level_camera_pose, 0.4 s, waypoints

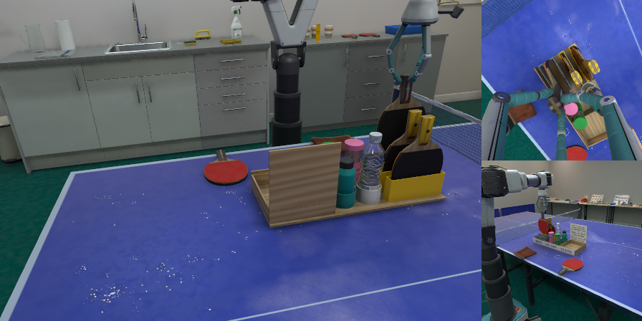R 450 248 967, 0 100 1, -76 1 -65, 20, tips 0 -24 198, 3 2 194, -20 11 199. Base. Camera 576, -2 44 90, 100 4 0
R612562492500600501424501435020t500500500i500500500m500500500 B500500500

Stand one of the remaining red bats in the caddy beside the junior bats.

R613562491500600500425500434005t499525492i495496498m526471485
